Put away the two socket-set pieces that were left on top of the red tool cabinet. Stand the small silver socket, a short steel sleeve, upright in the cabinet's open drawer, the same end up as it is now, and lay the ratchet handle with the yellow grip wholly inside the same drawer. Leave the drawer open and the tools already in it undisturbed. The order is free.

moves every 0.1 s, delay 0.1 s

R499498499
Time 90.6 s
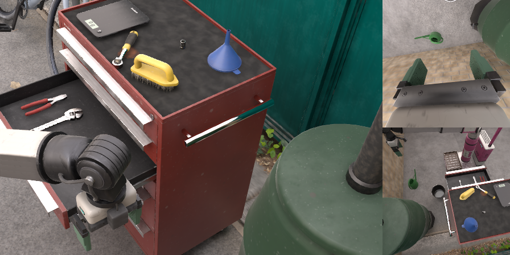C545 R475703387500600500582500558094e453664396

R499498508
R498498521
R498499537500501500500
R497499548500503500500
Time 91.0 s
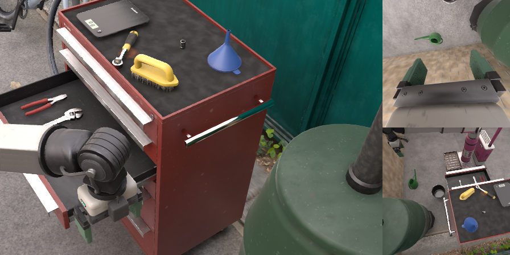C545 R474703395500600500582500557094e453664404

R498500556500504500500
R497500557500505500500
R498501558501507500500
R498501558501508500500
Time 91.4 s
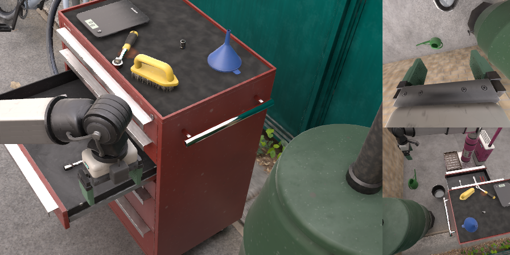C545 R473704415500600499585501552094e452664420

R498502558500508500500
R498503558500508500500
R498503557500508500500
R498503557501508499500
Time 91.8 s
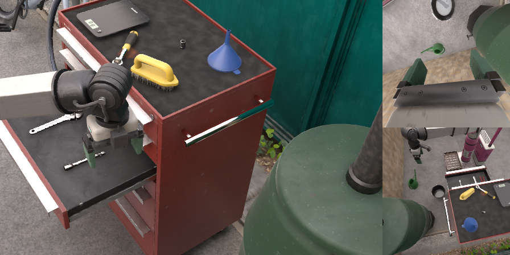C545 R472706442500600499591501541094e450666448

R498503558501508499500
R498503557500509500500
R498503557500508500500
R498503557501508500500
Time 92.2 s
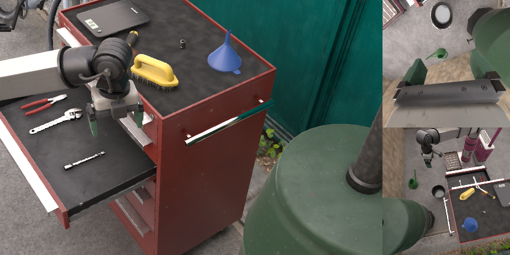C545 R472707464500600499595500530094e449668465

R498503558501508500500
R498503557500508500460
R498503558500508500460
R498503557501509500460
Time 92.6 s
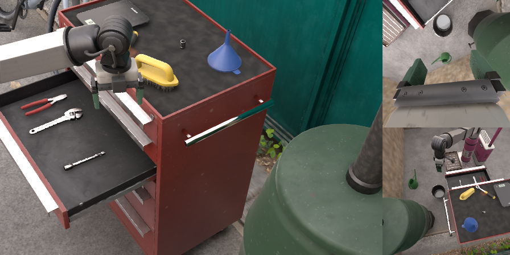C545 R471709491500600499598500518076e447670492

R499503557501509500463
R499503557500508500500
R499503558500508500500
R498503557501508500500
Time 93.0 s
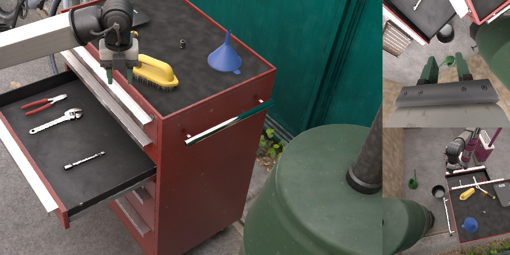C545 R470711512500600499600500507039e447671508

R498503557501508500500
R498504557500508500500
R499505558500508500500
R499505557500508500500
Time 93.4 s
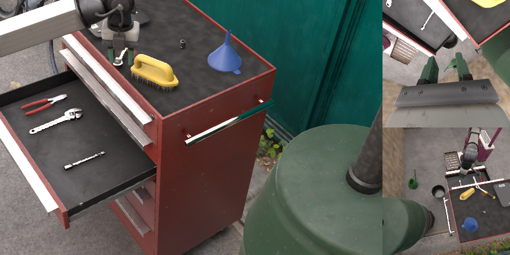C545 R469713536500600499600500495039e446673530

R500506556501508500500
R500508556501508499500
R500511556501508499500
R500514556500508500500
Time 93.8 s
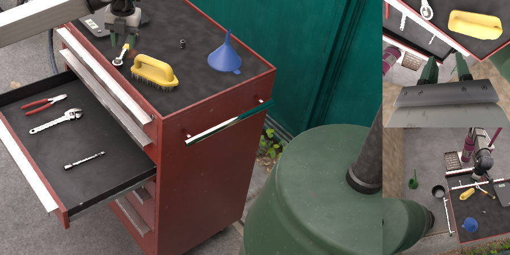C545 R469717559500600500599500484039e446676552

R502517554500507500500
R503519553500505500500
R503522548501503500500
R503524543501502500500
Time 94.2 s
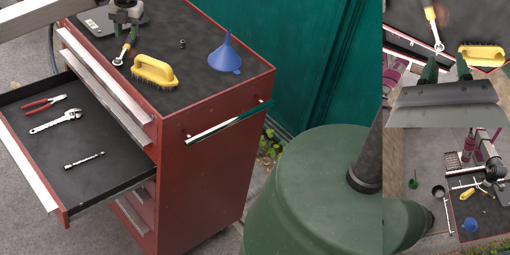C545 R470726584500600500597500475039e447685577

R503522534
R503517525
R502512516
hold
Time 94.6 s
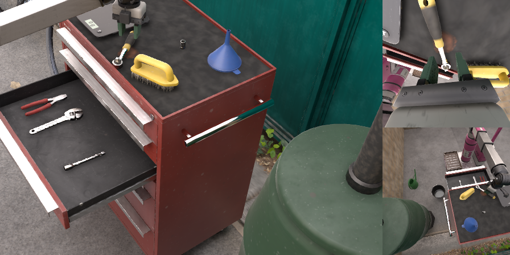C545 R471734596500600500597500474039e447691587

R500500501
hold
hold
hold
R499498499
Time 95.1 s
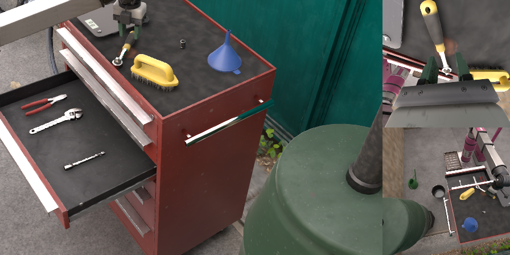C545 R471735597500600500597500474039e448693589

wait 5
R499497498
hold
hold
R500498499
hold
R499499497
R493503490
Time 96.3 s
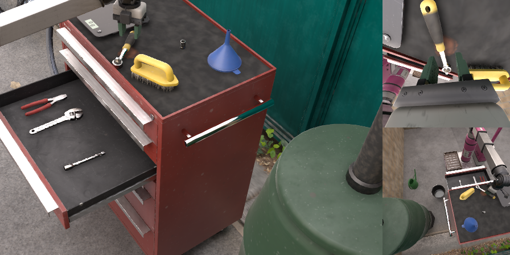C545 R471735597500600500597500474039e448693588

R488509483
R483517477500499500500
R483523477
R488526483
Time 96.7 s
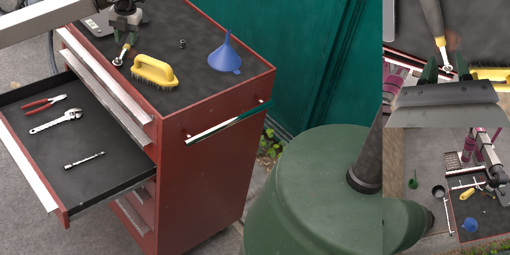C545 R466740590500600500597500475039e442699581

R494526492
R498522497
R499514499
R500506499
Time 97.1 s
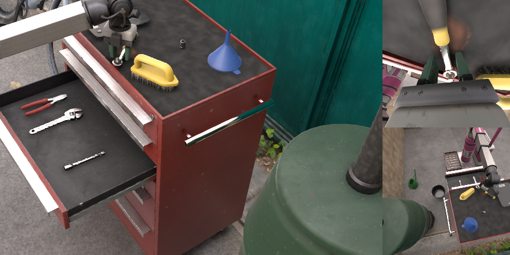C545 R464750587500600500597500475039e440707579

hold
hold
R499498499500500500461
hold
hold
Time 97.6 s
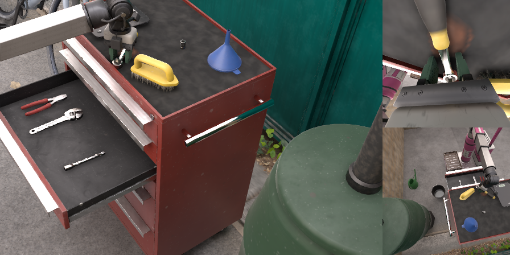C545 R464752587500600500597500475039e440708579

hold
R499499499
hold
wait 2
R500485499
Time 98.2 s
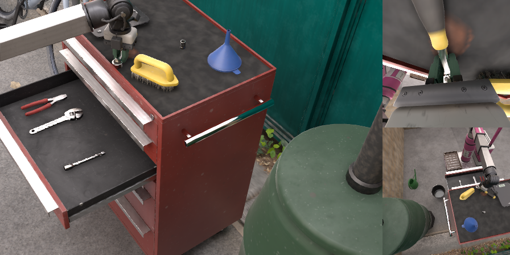C545 R464752587500600500597500475016e440708579

R498471498
R486461491
R471463482
R458476474
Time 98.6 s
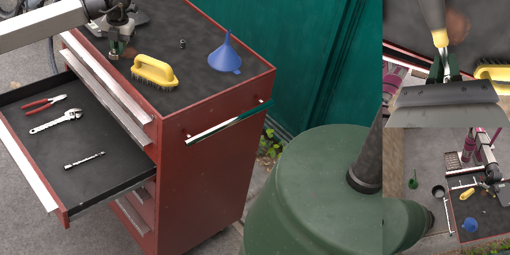C545 R461741585500600500597500475015e439700578

R451489469
R450502467
R451508467
R452512468500502500500
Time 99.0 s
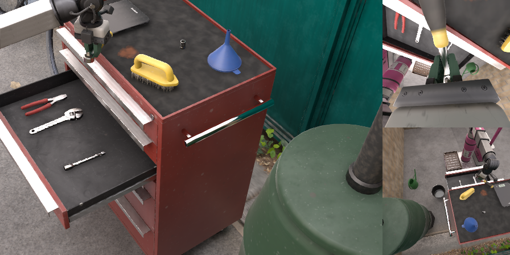C545 R441739572500600500597500475015e421697567

R453513468500505500500
R454518469500510500500
R457524471500514500500
R463534476500516500500
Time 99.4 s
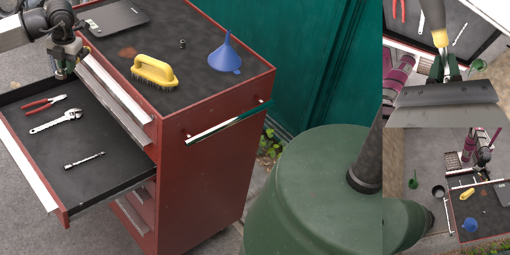C545 R420748558500600500593500463015e397706552

R470543480500517500500
R478550486500518500500
R485553491500518500500
R491555496500517500500
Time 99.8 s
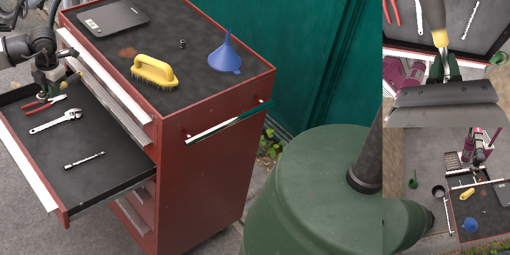C545 R411768552500600500581500441015e387725546

R494556499500517500500
R497556500500517500500
R498555501500516500500
R499555501500513500500
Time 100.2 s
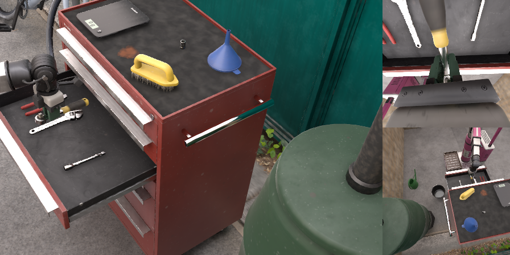C545 R409793552500600500564500423015e385746546

R499554502500509500500
R499550501
R499543500
R499535500
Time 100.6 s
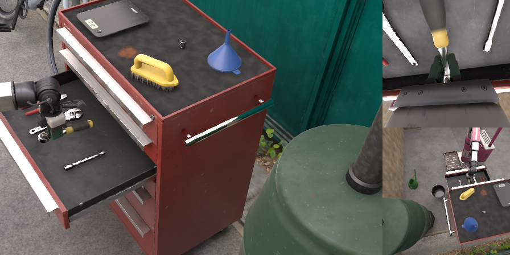C545 R409815552500600500558500418015e385765546

R499529500
R500522500
R500515499
R500507499
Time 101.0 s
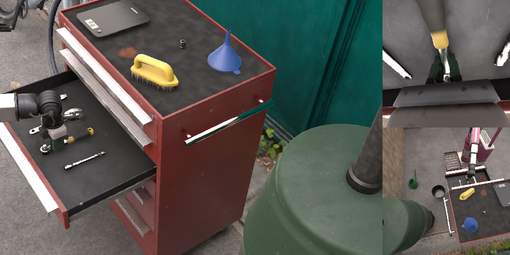C545 R409824553501600500558500418015e384774547

hold
hold
R500498499500500500500
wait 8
R500498499500500500524
hold
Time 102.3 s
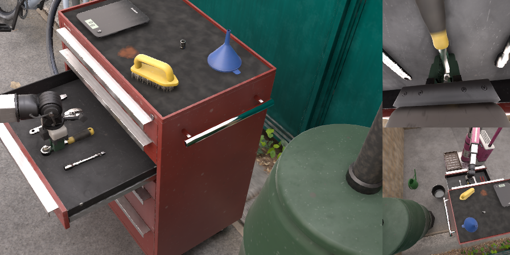C545 R409824553501600500558500418015e385774546

hold
hold
hold
R499499500
R499493500
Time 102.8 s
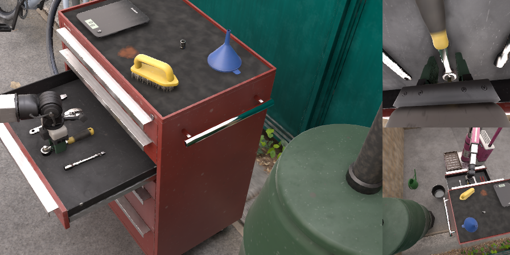C545 R409824552501600500558500418039e385774546

R499483500
R501469500
R504455503
R506446505
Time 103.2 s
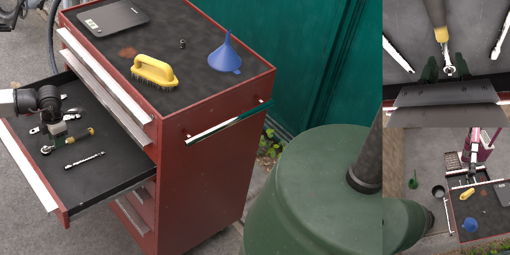C545 R410813553501600500558500418039e385764547

R507442507
R508442507500500501503
R509442508
R510443509
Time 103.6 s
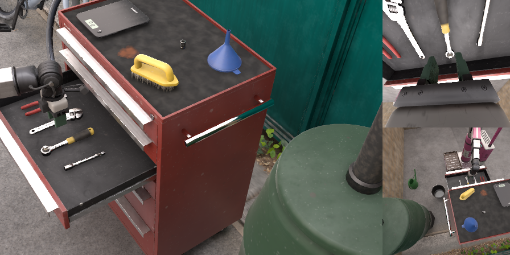C545 R413793556500600500558500418039e388749549

R511443510
R514444511
R518446513
R523449515500499500500
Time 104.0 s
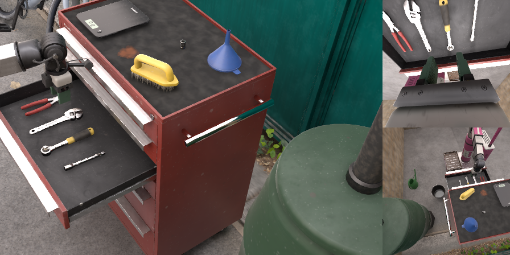C545 R418770560500600500558500418042e393729553

R528452516500497500500
R534457518500495500500
R539463520500495500500
R544471522500495500500
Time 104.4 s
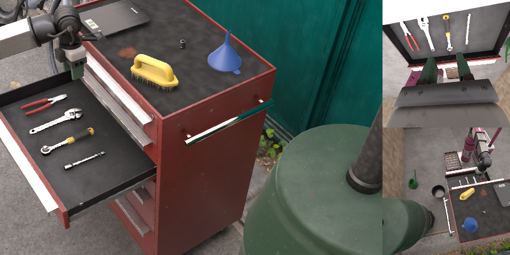C545 R432750569500600500562500422042e409708562

R547476523501495500500
R549481523501495500500
R550486523500495499500
R551489523500495499500
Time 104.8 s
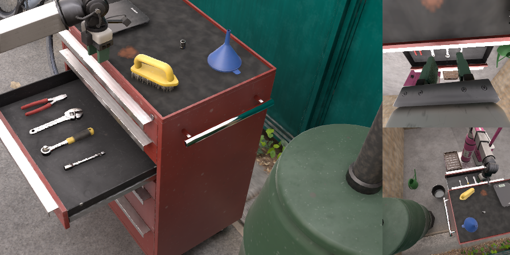C545 R449743578500600500567500426042e424701569

R551490522500494500500
R551490522500495500500
R552491522500495500500
R552492521501495500500
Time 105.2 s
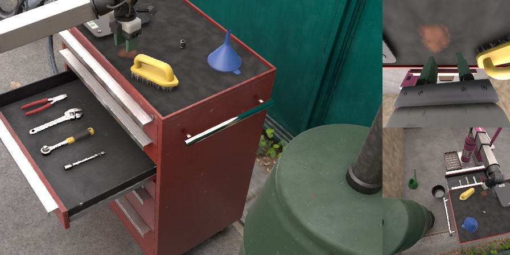C545 R473739589500600499573500432042e450697582

R553494520501494500500
R553496519500495499500
R554498519500495499500
R551498517500495500500
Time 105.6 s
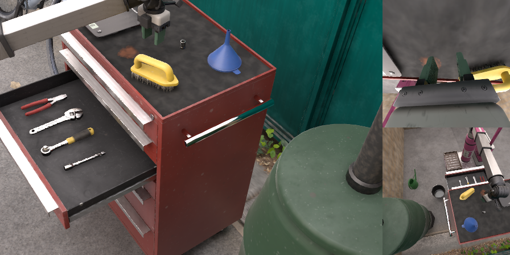C545 R492738597500600500577500437042e466695588

R547498515500495500500
R539498513500496500500
R531498510501497499500
R520498506501498499500
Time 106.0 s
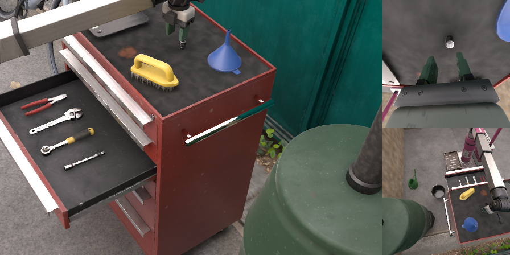C545 R512738604500600500582500442042e489695597

R510498502
hold
R500498499500500500500
R500498499
hold
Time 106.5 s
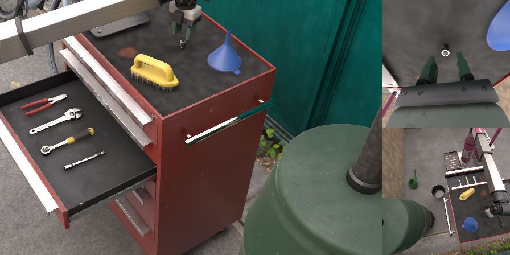C545 R515738605500600500582500443042e491695597

hold
hold
R499509500
R498519501
R498525501
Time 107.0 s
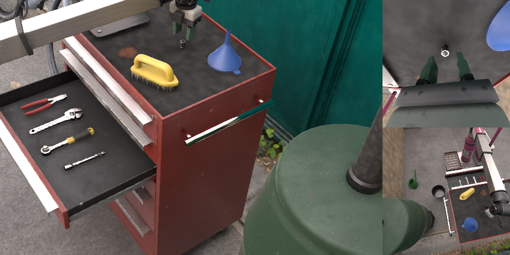C545 R515739605500600500582500443042e491696597

R499523500
R499519499
R499513499
R499506499
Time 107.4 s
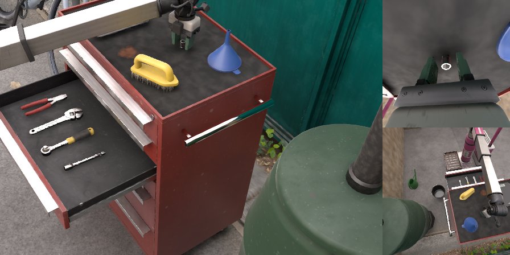C545 R515749606500600500582500443042e491705598

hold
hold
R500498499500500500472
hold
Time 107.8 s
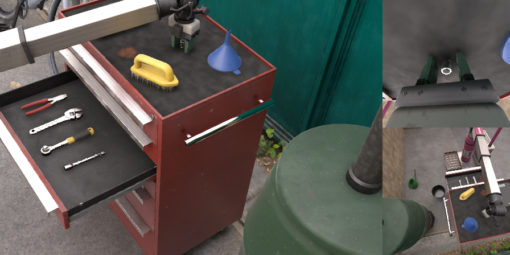C545 R515751606500600500582500443042e491707598

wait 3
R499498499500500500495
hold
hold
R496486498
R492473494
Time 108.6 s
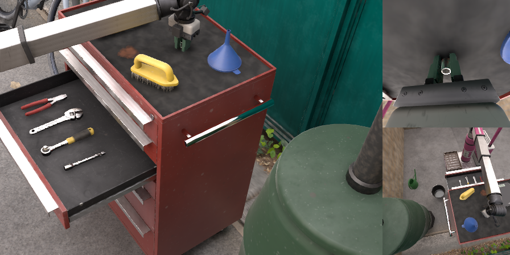C545 R515751606500600500582500443018e490706598

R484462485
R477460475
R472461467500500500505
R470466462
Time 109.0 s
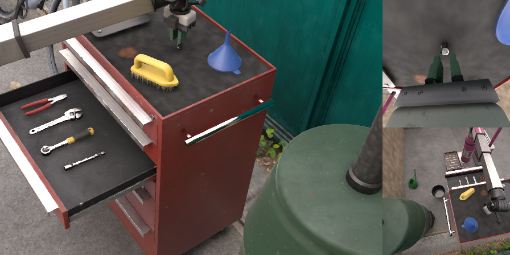C545 R509739600500600500582500443013e485696593

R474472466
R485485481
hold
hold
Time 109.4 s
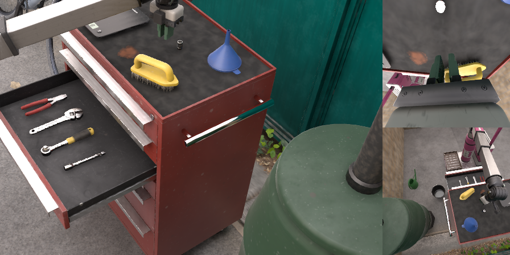C545 R499728588500600500582500443013e476686581

R508503509500500500529
R517508519
R525513528
R527514531
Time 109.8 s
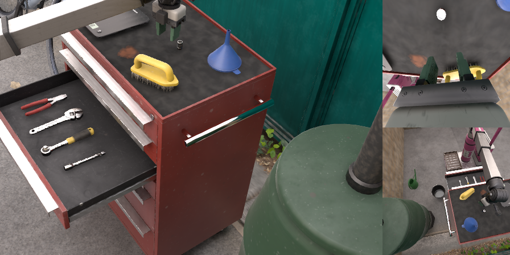C545 R503731592500600500582500443042e479688585

R524513528
R519509520
R510503511
R504500505
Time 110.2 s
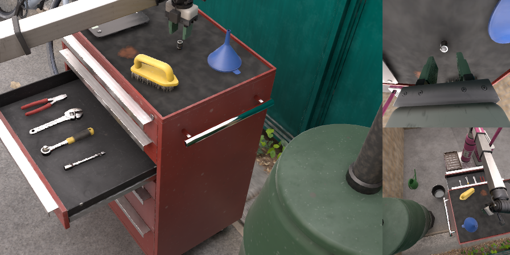C545 R513736603500600500582500443042e489693596

hold
hold
hold
R500498499
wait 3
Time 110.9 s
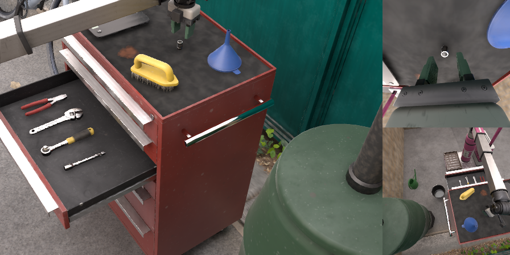C545 R514737605500600500582500443042e490694597

R497509499
R496521499
R495528499
R496526499
R497521499
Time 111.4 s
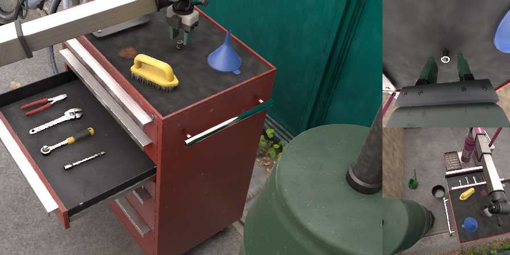C545 R513746605500600500582500443042e489703597

R499514499
R500507499
hold
hold
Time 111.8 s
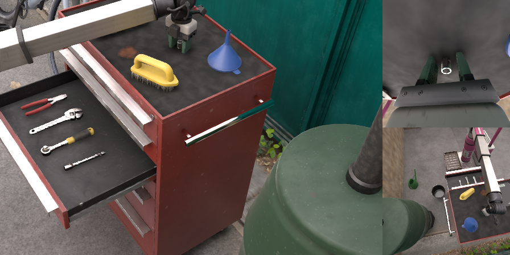C545 R512752605500600500582500443042e488707597

R499498499500500500471
hold
hold
hold
hold
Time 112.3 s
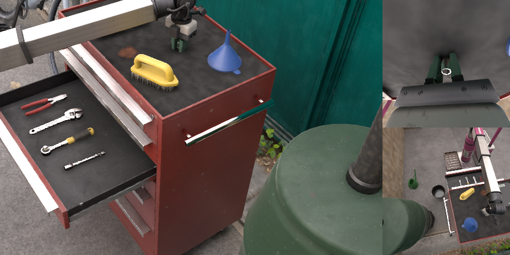C545 R512752605500600500582500443016e488707597

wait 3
R496485497
R492472494
R484461485
R477459476
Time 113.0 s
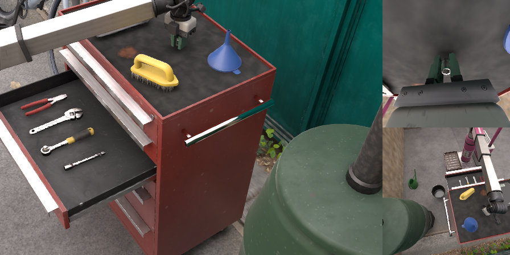C545 R510745603500600500582500443016e485699595

R471461468
R469466464
R467469461500498500500
R466473460
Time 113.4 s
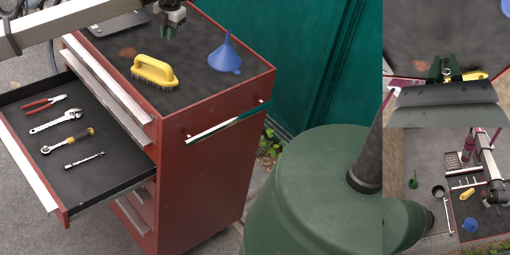C545 R500732592500600500582500443016e477689585

R465478458500497500500
R464486456500496501500
R463493455500495501500
R462498455500496500500
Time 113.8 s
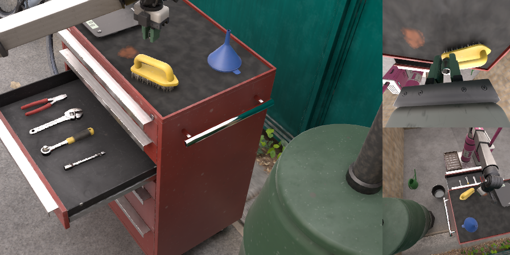C545 R487724575500600500585500447016e463682569

R462502454500496500500
R462505456500496500500
R463507455500496500500
R463509456500496500500
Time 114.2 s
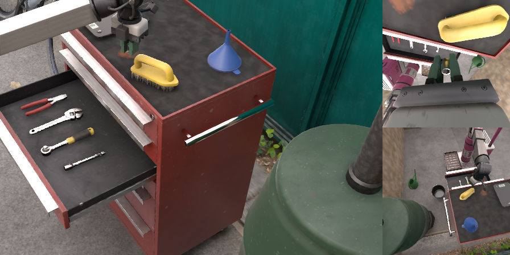C545 R470725555500600500588500452016e444685548

R465513456500496500500
R466518457500496500500
R469525459500496500500
R472531462499496500500
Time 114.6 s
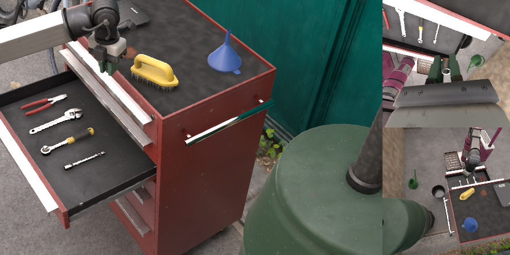C545 R456732537500600501591500458016e430692531

R477539466499496500500
R481544470500496500500
R487548476500496500500
R491551480500496500500
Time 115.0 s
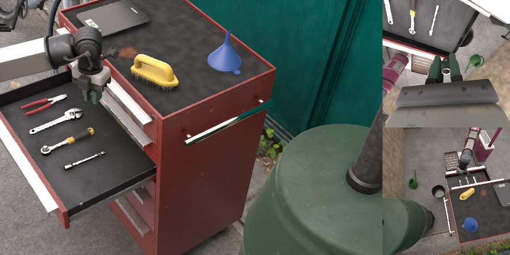C545 R447749523500600500593500463016e422709520

R496554485
R499554489500499500500
R501555492500499500500
R502555493
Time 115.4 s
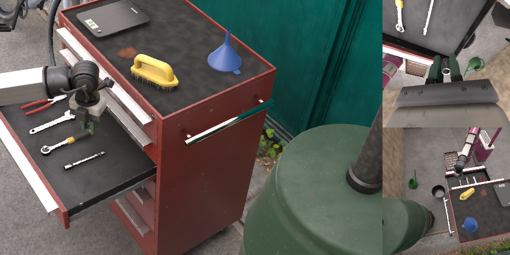C545 R446772518500600500594500466016e421730516

R503555493
R504555494
R503555494
R503553495
